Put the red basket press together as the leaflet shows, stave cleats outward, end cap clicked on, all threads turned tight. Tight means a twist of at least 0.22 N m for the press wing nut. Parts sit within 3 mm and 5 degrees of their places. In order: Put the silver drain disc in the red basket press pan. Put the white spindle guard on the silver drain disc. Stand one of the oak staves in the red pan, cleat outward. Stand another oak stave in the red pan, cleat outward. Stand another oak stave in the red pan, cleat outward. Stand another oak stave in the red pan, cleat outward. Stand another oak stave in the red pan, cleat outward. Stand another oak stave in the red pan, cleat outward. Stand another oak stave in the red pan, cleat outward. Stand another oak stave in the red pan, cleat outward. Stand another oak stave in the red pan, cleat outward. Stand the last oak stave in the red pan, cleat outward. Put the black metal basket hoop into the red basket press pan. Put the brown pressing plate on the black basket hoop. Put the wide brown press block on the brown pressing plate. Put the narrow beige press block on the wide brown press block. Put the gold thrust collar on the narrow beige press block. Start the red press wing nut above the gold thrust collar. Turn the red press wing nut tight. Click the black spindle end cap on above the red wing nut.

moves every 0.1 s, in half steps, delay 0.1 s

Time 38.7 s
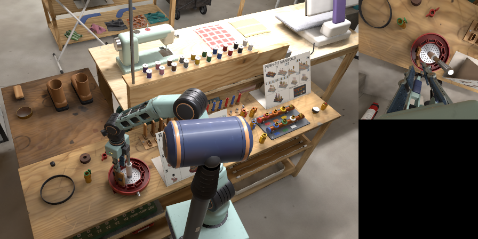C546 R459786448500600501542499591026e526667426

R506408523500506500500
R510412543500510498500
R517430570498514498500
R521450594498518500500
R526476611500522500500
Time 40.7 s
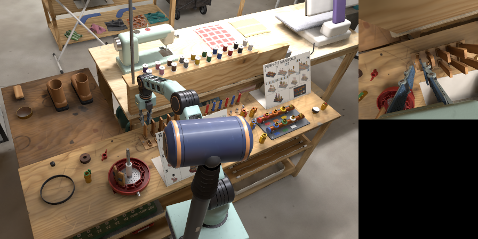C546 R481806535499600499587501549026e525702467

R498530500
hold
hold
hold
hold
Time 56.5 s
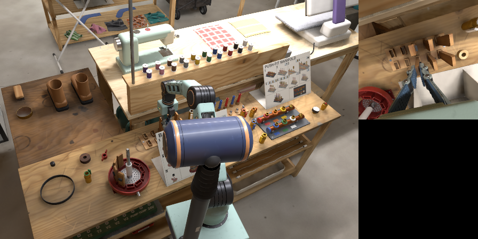C546 R510810535499600500587501549011e541694467

R458434448500466500500
R441446431500454500500
R433456420500448498500
R430468415498446498500
R425474412498442500500
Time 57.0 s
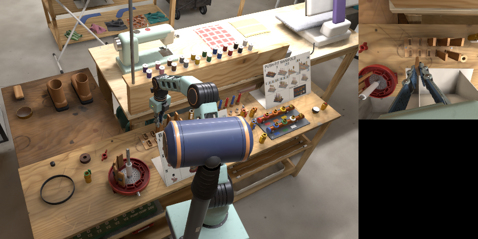C546 R496793519499600501563500578011e539680453

R425484412498442500500
R426494414500442500500
R425506412500442500500
R430514413498444500500
R435516422498450500500
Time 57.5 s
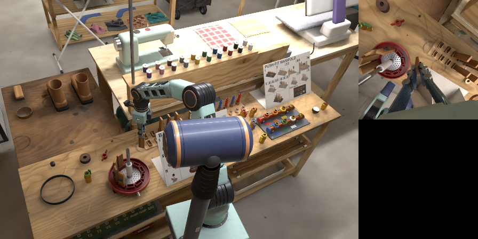C546 R477790497500600501517499598011e534676447

R444518435500458500500
R459522450500468500500
R474524468498480500500
R487516486498490500500
hold
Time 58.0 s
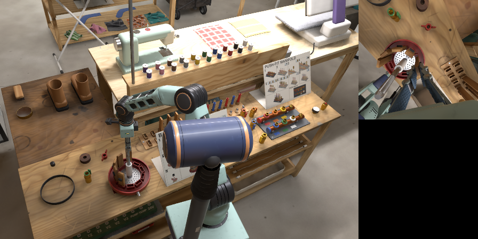C546 R464796481500600500482500598011e528677446

R500500500500500502500
hold
hold
R500508498
R498514498502500498500
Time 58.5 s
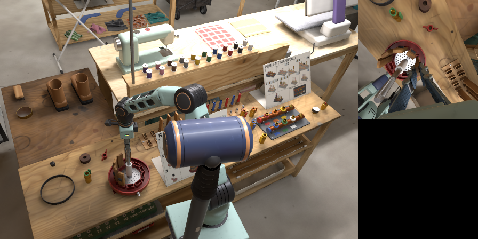C546 R463797481499600500480500598011e528678446

R498518498
R498518500502500500500
R500518500
R502520500
R500522500
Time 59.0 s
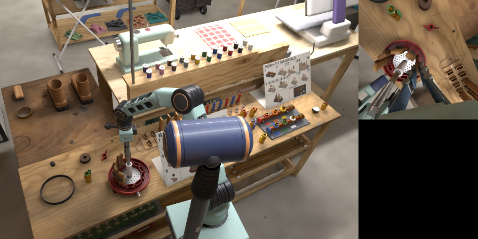C546 R463801480500600501480499598011e526679447

R500520500
R500512500
hold
hold
R500502500500500500515
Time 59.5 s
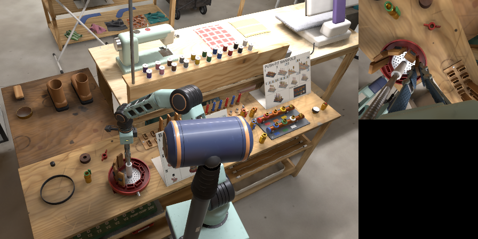C546 R463805480500600501480499598011e525681448

hold
hold
hold
hold
hold
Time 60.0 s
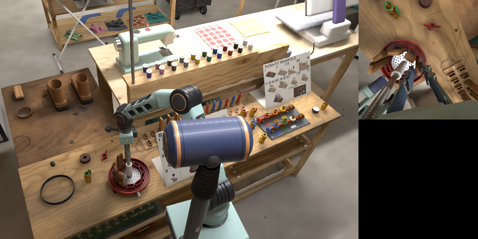C546 R463805480500600501480499598026e525681448

hold
hold
R500468502
R503438508500504500500
R518432531500518500500
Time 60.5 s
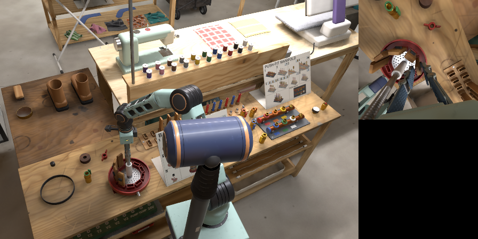C546 R463803480500600501480499598026e525680447

R535444561498532500500
R550460587498544500500
R560474599500554500500
R561488603500556500500e522518533
R561496605500556500500
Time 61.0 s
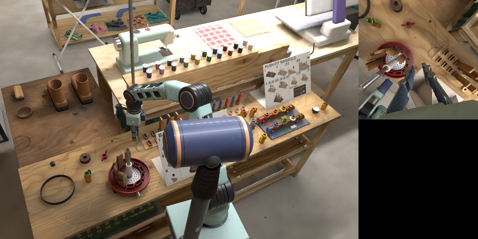C546 R474789498500600501513499599026e532677448

R562506607500556500500
R561514605500556500500
R561526601500554500500
R559534601502554502500
R558538599502552500500
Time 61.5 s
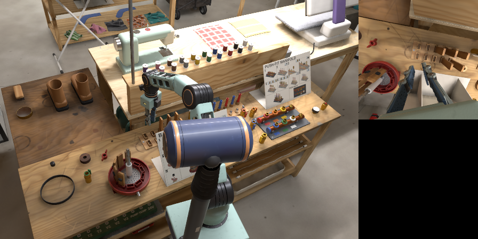C546 R490791527500600499562501578026e536687460

R553540592502548500503
R539554568502536500500
R523566539502522500500
R507562515
R501550504502502500471
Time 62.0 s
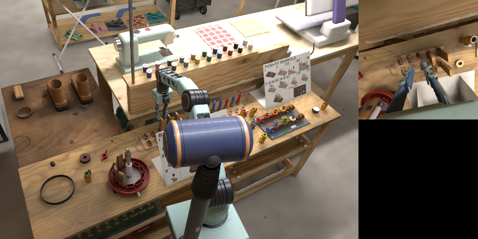C546 R503805547499600499587501549029e536705472

R500528500
R500510500
hold
hold
hold
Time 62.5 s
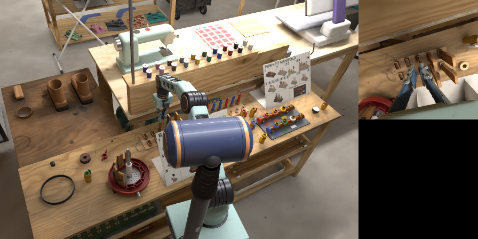C546 R503812548500600500587500548011e536708474

hold
hold
R500470498
R497440492500498500500
R486428466500490500500
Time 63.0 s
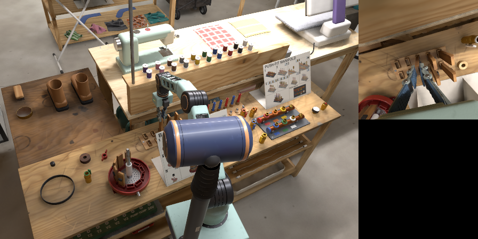C546 R503808548500600500587500549011e536707473

R474434435500482500500
R464444413500478500500
R458456402498474500500
R453466395498472498500
R454474392498472498500
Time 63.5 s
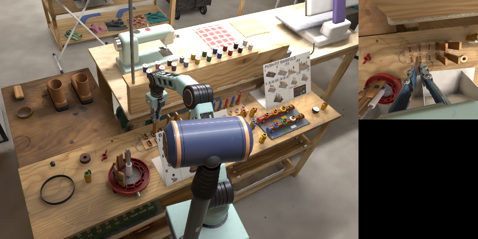C546 R494792527499600501576500565011e536687460

R454484390498472500500
R454494392498472500500
R454506392498470498500
R455514394498472498500
R459516404498476500500
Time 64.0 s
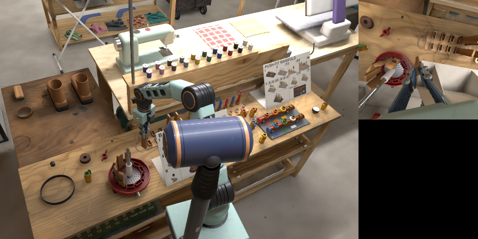C546 R480791494500600501554499584011e533673443

R465518417498478500500
R475522439498484500500
R483524462498490500500
R493516481498494500500
hold
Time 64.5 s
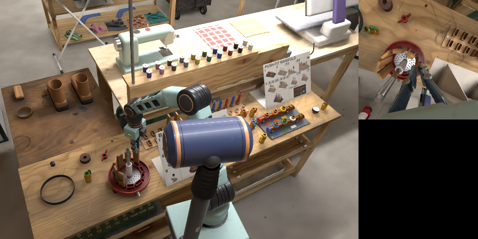C546 R474797479500600500542500591011e530672440

hold
hold
R500508500
R500516500502500498500
R500518500
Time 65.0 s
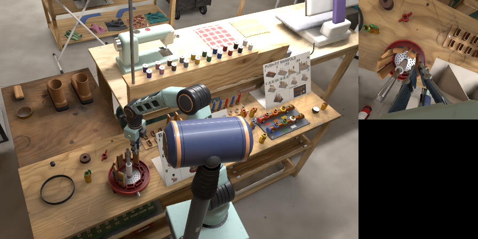C546 R474798479500600500542500591011e530673440

R498516498
R500518500
R500520500
R500522500
R500520500e500510514
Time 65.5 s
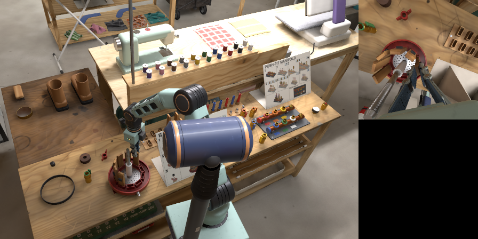C546 R474804479501600501542499591011e527675442

R500512500e502506510
hold
R500500500
hold
R500500500500500500515
hold
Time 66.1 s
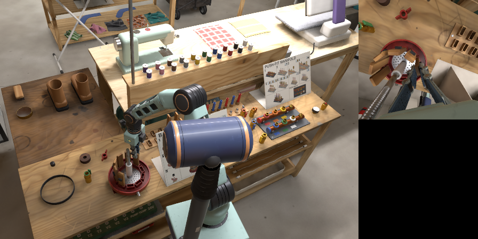C546 R474805479501600501542499591011e527676443

hold
hold
hold
hold
R500468500
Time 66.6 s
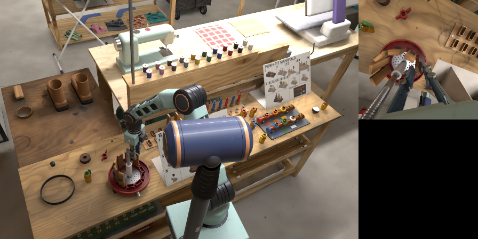C546 R474805479501600501542499591026e527676443

R505438505500502500500
R524432530500510500500
R543444557500516500500
R559460583498522500500
R569476591498526500500
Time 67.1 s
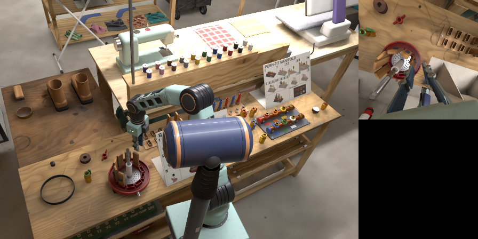C546 R478792485500600501547499588026e534671440

R572490597500528500500
R574496599500530500500
R572506597500528500500
R572516597502528500500
R572526595502528500500
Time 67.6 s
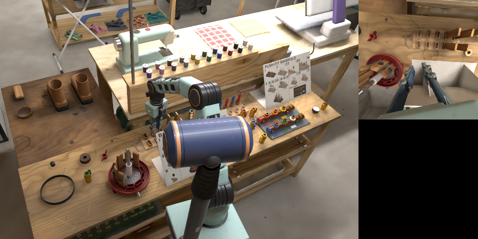C546 R498789512500600499569500573026e541676449

R571532593502526502500
R569538591502526502500
R564542586502526500503
R545554561502518500500
R525566536502510500500
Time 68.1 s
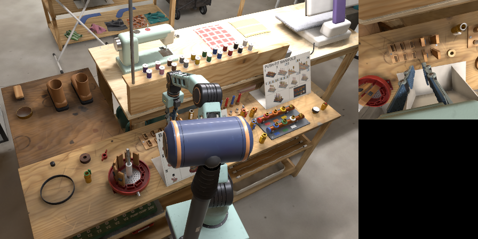C546 R517798537499600500585501553026e545689464

R509564515
R501550504502500500471
R500528498
hold
hold
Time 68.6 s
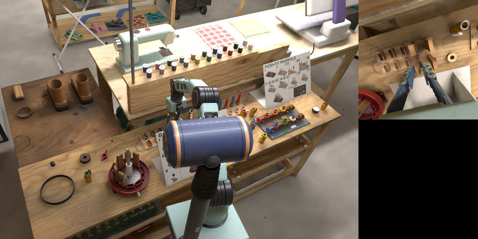C546 R521812542499600500587501549021e545698470

hold
R498500500
hold
hold
hold
R500466498
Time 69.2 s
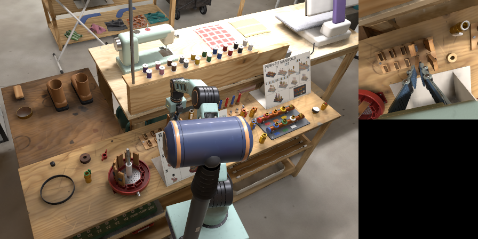C546 R521812542499600500587500549011e545697470

R495434495
R471420473
R447426451
R429432433
R424438424
